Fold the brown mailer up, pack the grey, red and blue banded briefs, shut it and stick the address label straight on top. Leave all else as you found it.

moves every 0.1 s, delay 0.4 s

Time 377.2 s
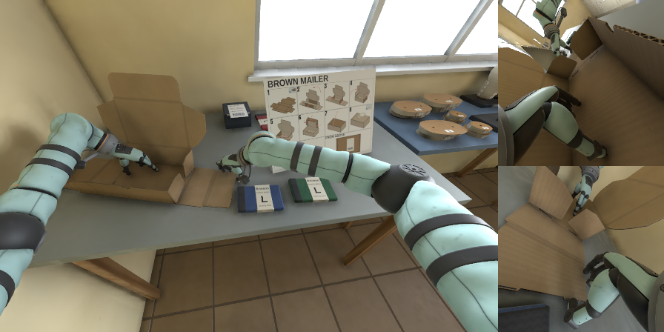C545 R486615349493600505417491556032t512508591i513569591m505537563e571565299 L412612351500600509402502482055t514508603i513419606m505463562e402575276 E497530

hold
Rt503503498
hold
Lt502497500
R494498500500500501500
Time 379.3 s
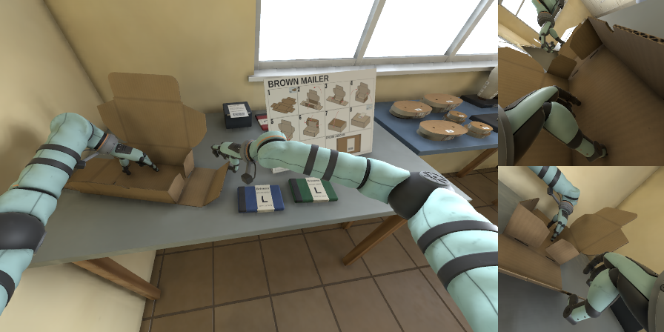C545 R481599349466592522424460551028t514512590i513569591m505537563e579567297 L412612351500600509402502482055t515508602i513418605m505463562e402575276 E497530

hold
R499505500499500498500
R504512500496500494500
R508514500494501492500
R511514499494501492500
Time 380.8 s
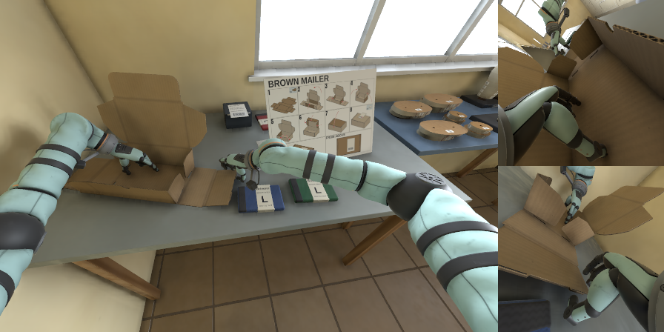C545 R486612349479597514420474554028t513512591i513567591m505537563e578568297 L412612351500600509402502482055t515508602i513418605m505463562e402575276 E497530

hold
R494488498502500503500t500501500i500499500 Li502507501
R491476495504500505500t500504500i500497500m500500499 Li502506501
R488473490503500505500t501507499i501494499m500500497
R486474486502500503500t501501500i500501500m500499500 Lt502497501i501505501
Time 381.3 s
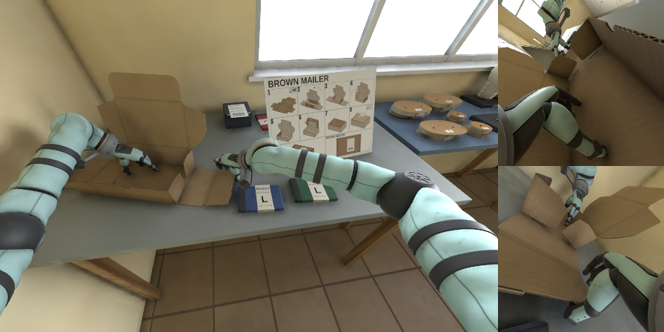C545 R483612349479597515420474554027t513512591i513566591m505537563e575568298 L412612351500600509402502482055t515508603i513418606m505463562e402575276 E497530

R483475485502500502500i500502500m500500501
R480477486501500502500t501497500
R479478488501499502500 Lt502497500
R478479491 Lt502498500i501504501
R474479496500500500500 Lt503498500
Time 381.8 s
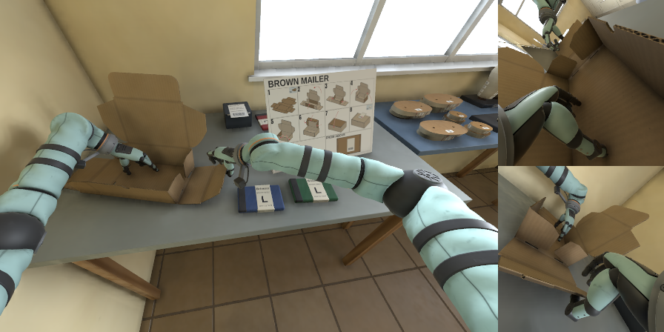C545 R478600344472594520422465553022t513515591i514564591m505536561e577567298 L412612351500600509402502482055t515508603i513418606m505463562e402575276 E497530

R471481501e475485506
R470484504
R469486505
R468489505t501501500
R467491504t500499500i500498500 Li501504500
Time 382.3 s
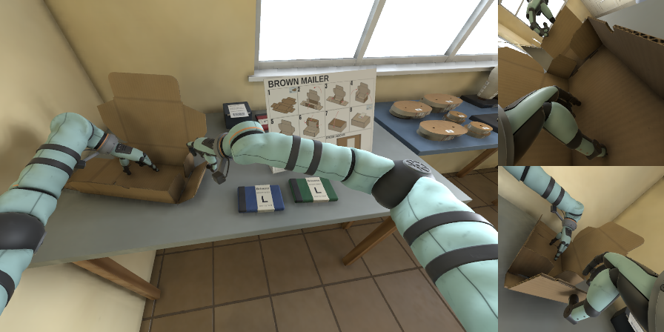C545 R465586339469593521423463552026t513513590i514565591m505537562e567560300 L412612351500600509402501482055t515507603i513418606m505463562e402575276 E497530

R466494502499500498500t500505499i500496499m500500499
R466499501498500497500t500504499m500500498 Li501503500
R467507502t500505500i500497500m500500498 Li501504501
R470515503i500498500m500500498 Li501506502
R475522504t501503500i500498500
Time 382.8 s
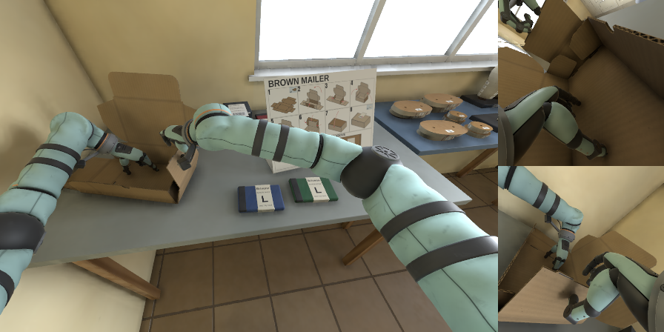C545 R450581340470593520423464552026t513512591i513564591m505537562e553556301 L412611351500600509402501482055t515507603i513417605m505463562e402575276 E497530

R480527504t501503500i500497500
R486531503t501504499i500496499m500500499 Li501507501
R492531502t501505499i501496499
R496520502t501506499i501496499
R497512502t502506499i501496499m500500499
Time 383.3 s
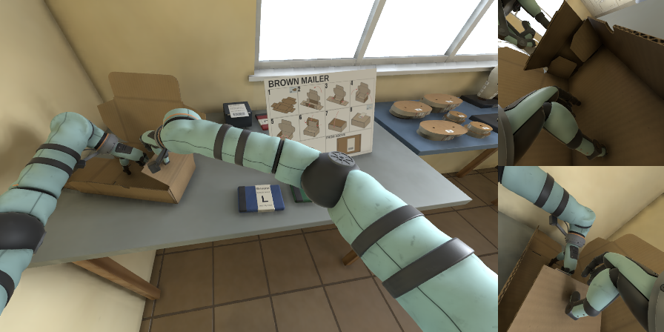C545 R435587341472594518422466552018t513518590i514560590m505537560e535556297 L412611351500600509402501482055t514507603i513417606m505463562e402575276 E497530

Rt501498501i499503502m500500504 Lt503498500
Rt501495502i499504502m500500504 Lt503498500i502507502
Rt500494503
Rt501494503 Lt504498500i502508501
Lt503498500
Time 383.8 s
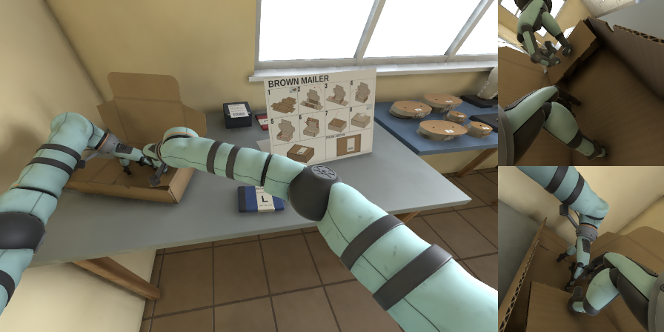C545 R432596341472594519422466552008t514525588i515554589m505537559e530562294 L412611351500600509402501482055t514508603i513418605m505463562e402575276 E497530

hold
Rt501496501 Li501508502
R500502501 Lt503498501i501509502
R510489500t502496500
R524474498t502495500i500501500e532487513 Lt502498501
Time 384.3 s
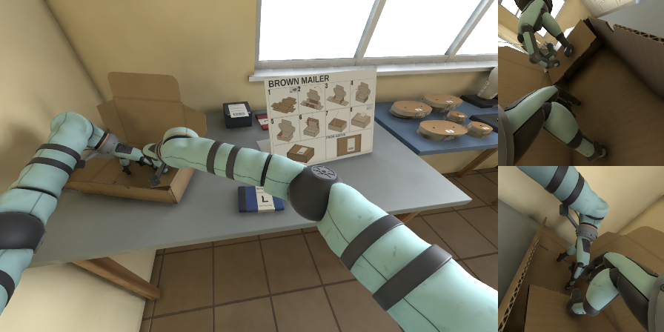C545 R432596341472594519422466552014t513521591i514558591m505537563e530562294 L412612351500600509402502482055t515508602i513417605m505463562e402575276 E497530

R535472497e543486515
R542480496t500496499i500502500e549492512 Lt502498500
R546488495500500501500
R547492495501500501500t499497499i500503500
R548495495501500502500t498499500i499503500 Lt503498501
R549498495501500503500t498501500
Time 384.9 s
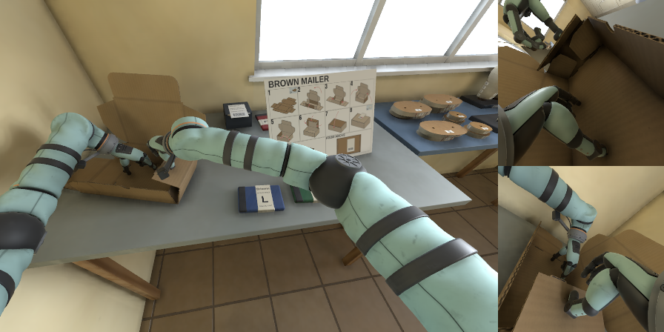C545 R442588340472594520422465552018t515517591i514559591m505537563e542558299 L412612351500600509402502482055t515508603i513418606m505463562e402575276 E497530

R549502494504500506500t499501500
R547507494506499509500t500501500 Lt502497500
R531507496505499507500
R511504499 Lt503498500
Lt504497501
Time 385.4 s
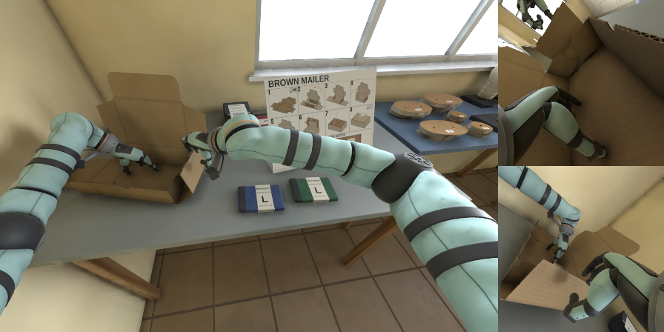C545 R468583337467592522424460552023t513514590i514562591m505537563e571560300 L412611351500600509402502482055t515508603i513418606m505463562e402575276 E497530

Lt503497501
L496516498499500498500
Rt500500501i500501502
Rt501496506i500507508m500500509
Rt501487513i501516513m499512529
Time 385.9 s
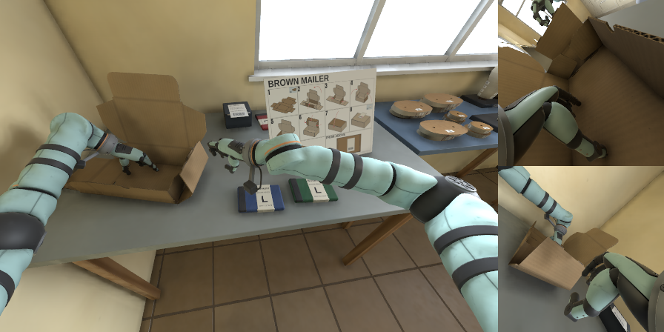C545 R482585336458586528428450548022t513515590i514563591m505537563e587567295 L412612351500600509402502482055t515508602i513418606m505463562e402575276 E497530

Rt502479512i502520510m498531539
Rt500479506i504515505m499549531
Rt498488501i502507501m500536514
Rt498494499i502504499m500522501
Rm500511499
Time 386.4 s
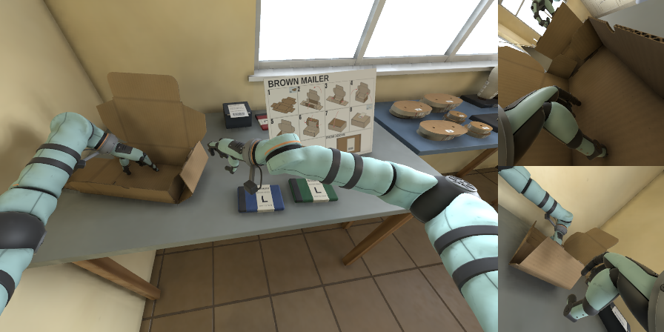C545 R482585336458586528428450548031t514510597i513572601m505537575e587567295 L412611351500600509402502482055t515508603i513418606m505463562e402574276 E497530

hold
Ri501503499
hold
hold
hold
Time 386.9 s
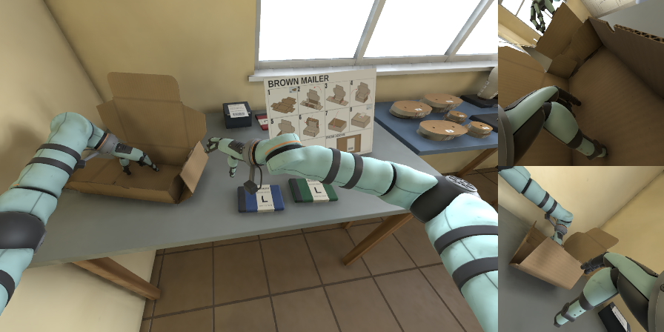C545 R482585336458586528428450548081t513490603i517586605m504586605e587567295 L412611351500600509402502482055t515508603i513418606m505463562e402574276 E497530

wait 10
R496513501500500501500
R494525501501500502500t500501500i500501499m500499500
R486519502502500503500
R476509504502501503500t500502501i500501500m500498500 Li501508501
R470503504501501502500
R469500504501500502500t500502501i500501500m500498500
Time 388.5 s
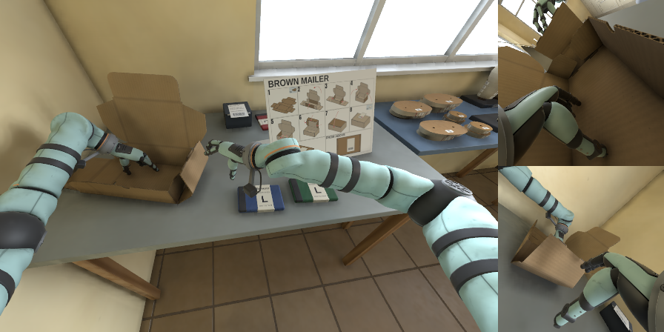C545 R482589336457586528429449548081t513489603i518587605m504590605e587569294 L412612351500600509402502482055t515508603i513418606m505463562e402574276 E497530

R468499505502500502500
R468499505502500502500t500502500i500498500m500498500
R468499504t500505501m500499500e472501503
R468501504t500512502i500495501m500497500e472498503
R471504504498500497500t500521502i500490502m500493501e472492505
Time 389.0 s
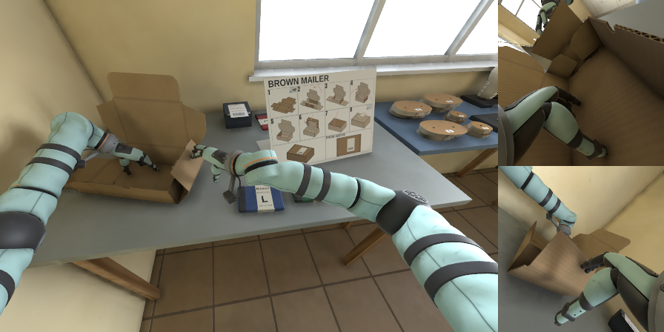C545 R469592337453583531432444547081t513492604i518587605m504587605e577578294 L412612351500600509402502482055t515508603i513418605m505463562e402574276 E497530

R475505504496500494500t500521501i500490501m500492500e474485506
R486505503495500492500t501526497i500486500m500490500
R497506501495500493500t501517498i500491500 Li500508502
R500505501497500496500t500476498i501516496m500505500
Rt499466497i501519495
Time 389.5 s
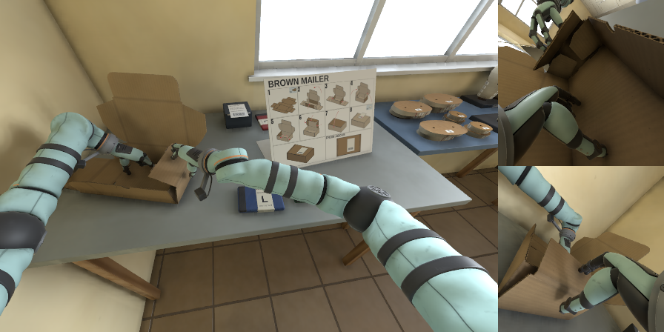C545 R453593339454584530431445547058t513508606i517575608m504582606e561577296 L412612351500600509402502482055t515508603i513418605m505463562e402574276 E497530

Rt500471497i501522493
R498501501t500492498i501514492
Rt500502501i501507496 Li501507501
R501503501t500504501i500497502
R504505500500500499500i500493505 Li501506501
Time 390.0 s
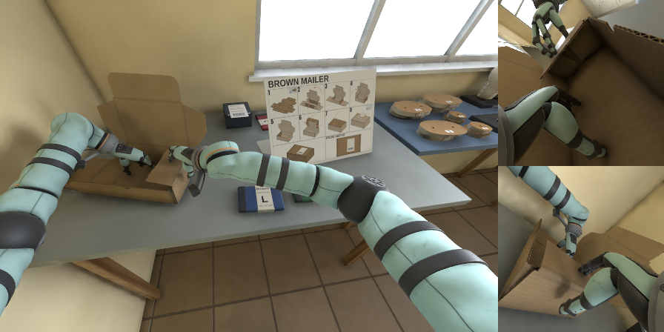C545 R452595339461588526427453550071t513497605i517580606m504581606e557572298 L412612351500600509402501482055t515507603i513418606m505463562e402574276 E497530

R506505500
R506504501
R506505500m500498500
R506505500i499498500
R506505500500501499500
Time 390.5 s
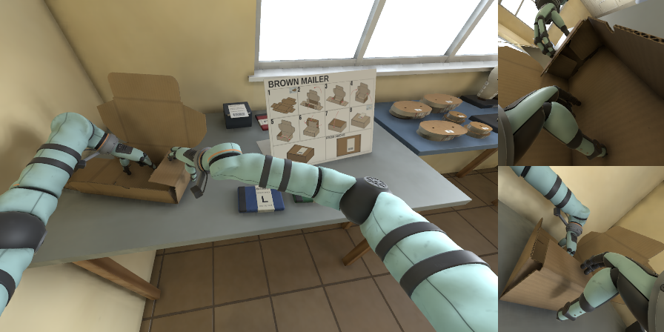C545 R454596339461588526427453549076t513496605i518585605m504584605e558573298 L412612351500600509402501482055t515507603i513418606m505463562e402574276 E497530

R506506500m499496500
R507506501i500496500m499495500
R507506501i500495501m499493501
Ri500494501m499492501
R499506502i500494501m500491501
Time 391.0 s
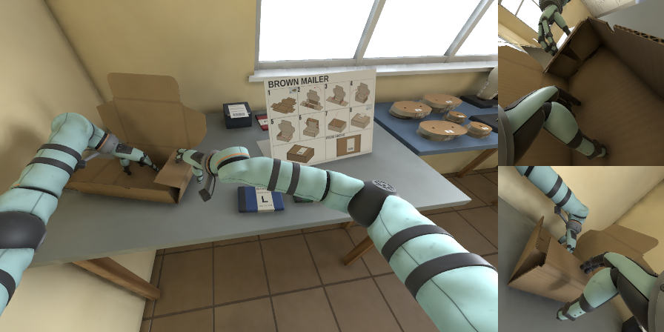C545 R458597338461588527427452549077t513496605i518585605m504586605e562574298 L412612351500600509402501482055t514507603i513418606m505463562e403574276 E497530

R495507502i500493501m500490501
R492507502i499492501m500489501
R490507503i499492502m500489502
R489508503m500488502 L497517498
R489508503
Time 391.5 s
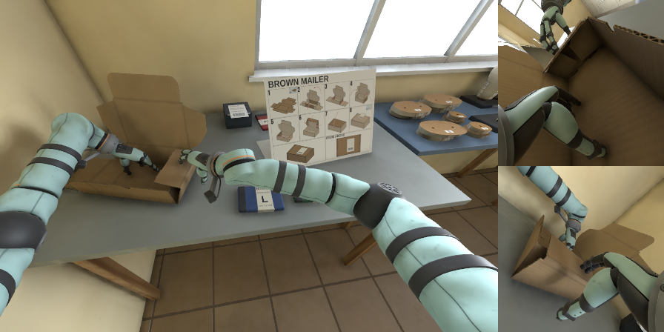C545 R460598338460588528427452549077t513496605i518585604m503586604e565576297 L412612351500600509402501482055t514507603i513418606m505463562e403575277 E497530

R489507503i500494501m501490501 Li502506501
R489506503m501490501
R489506502i501496501
R491506502
Ri500498500m501491500
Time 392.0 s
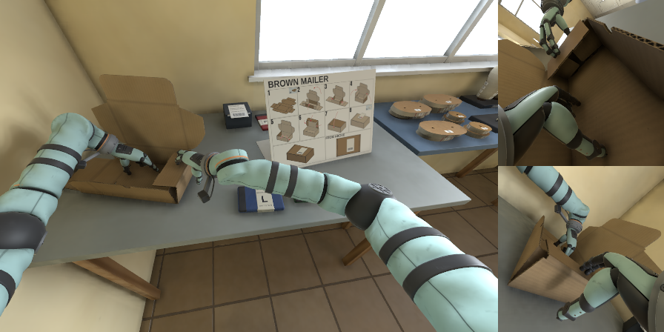C545 R456598339460587528428452549073t513496605i517581606m502583605e561576297 L412612351500600509402501482055t514507603i512418605m505463562e402575276 E497530

Ri500499500m501492500 Li502507501
hold
Ri501500500
Rm501492501 Li502508502
Ri500501500m501493501 Li503509502
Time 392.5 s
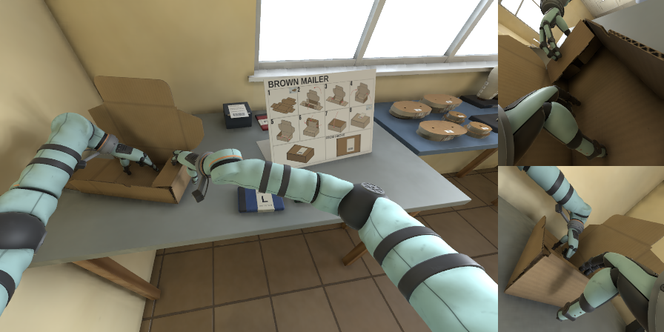C545 R453599339461588528428452549072t513496605i518579606m503581605e558576297 L412612351500600509402501482055t514508603i513418605m505463562e402575276 E497530

Li503508502
Ri499501500
hold
Ri500501500
hold
Rm501493500
hold
R495503501497500497500t500503500i500497500m500498500
R491501501494499493500t500508501m500497500
R488499502493499489500
R488500502495500487500t500506501i500497501m500496501
R490503501498501485500t500504500i500497500m500496500
